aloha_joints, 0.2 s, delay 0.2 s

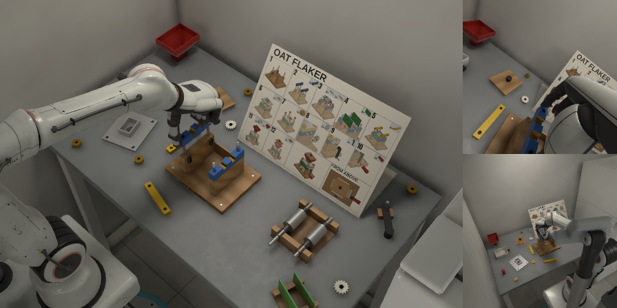R joints 2 -19 125 -8 41 -14, 525 11 1015, 1 1 -100, 100 -1 1, 75, tips 22 2 177, 22 132 178, 9 64 89, -14 60 79, -31 60 72. Torso joints 418. Base. Camera -110 -724 2101, 45 43 -78, 67 -74 -2
[0.037, -0.324, 2.190, -0.142, 0.717, -0.239, 0.55, 0.022, 0.002, 0.177, 0.022, 0.132, 0.178, 0.009, 0.064, 0.089, -0.014, 0.060, 0.079, -0.031, 0.060, 0.072, 0.418, 0.000, 0.000, 0.000]

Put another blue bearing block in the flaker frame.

[0.036, -0.318, 2.211, -0.132, 0.683, -0.230, 0.44, 0.023, 0.036, 0.176, 0.024, 0.097, 0.178, 0.009, 0.064, 0.089, -0.014, 0.060, 0.079, -0.031, 0.060, 0.072, 0.418, 0.000, 0.000, 0.000]
